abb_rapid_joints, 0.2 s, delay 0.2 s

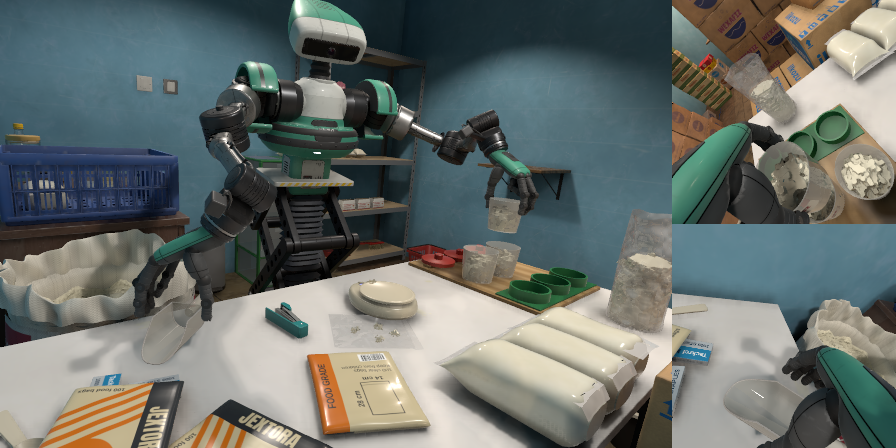R joints 74 31 -69 30 37 -90 127, 598 -498 802, 15 -9 -98, -53 -85 0, 86, tips 15 -4 124, 21 97 126, 4 97 126, -13 98 122, -27 94 107. L joints 57 55 -46 106 43 -80 49, 569 269 936, -1 0 -100, -98 -18 1, 71, tips 15 -4 125, 24 -91 125, 6 -91 125, -11 -43 56, -22 -42 51. Torso joints 246. Base. Camera 1207 -572 1083, -85 49 -22, 48 87 7
T_ROB_R: MoveAbsJ [74.4,30.6,-69.3,30.3,36.8,-90.4,127.4], vmax, fine, tool0;
T_ROB_R: g_MoveTo 85.7;
T_ROB_R: Set_thumb [15.0,-4.0,123.9];
T_ROB_R: Set_index [20.8,96.8,125.5];
T_ROB_R: Set_middle [4.0,96.7,125.7];
T_ROB_R: Set_ring [-13.0,97.6,122.0];
T_ROB_R: Set_little [-26.8,94.3,107.2];
T_ROB_L: MoveAbsJ [56.7,55.0,-45.7,105.8,43.3,-79.9,49.0], vmax, fine, tool0;
T_ROB_L: g_MoveTo 71.3;
T_ROB_L: Set_thumb [14.8,-4.5,124.9];
T_ROB_L: Set_index [23.7,-90.6,125.4];
T_ROB_L: Set_middle [6.4,-91.1,125.5];
T_ROB_L: Set_ring [-10.5,-42.6,56.2];
T_ROB_L: Set_little [-21.8,-41.6,51.4];
Set_torso [245.6];
Set_base [0.0,0.0,0.0];

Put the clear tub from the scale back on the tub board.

T_ROB_R: MoveAbsJ [79.2,40.5,-72.0,44.9,40.9,-99.0,127.2], vmax, fine, tool0;
T_ROB_R: g_MoveTo 85.0;
T_ROB_R: Set_thumb [15.0,-3.0,124.9];
T_ROB_R: Set_index [20.9,96.9,125.5];
T_ROB_R: Set_middle [4.1,96.6,125.7];
T_ROB_R: Set_ring [-13.0,97.8,122.0];
T_ROB_R: Set_little [-27.3,96.8,105.9];
T_ROB_L: MoveAbsJ [52.6,66.4,-43.6,104.2,47.2,-74.7,51.0], vmax, fine, tool0;
T_ROB_L: g_MoveTo 56.9;
T_ROB_L: Set_thumb [15.1,-13.3,125.2];
T_ROB_L: Set_index [23.5,-84.7,125.9];
T_ROB_L: Set_middle [6.3,-88.3,125.3];
T_ROB_L: Set_ring [-10.7,-42.8,55.9];
T_ROB_L: Set_little [-21.1,-40.7,52.2];
Set_base [0.0,0.1,0.0];
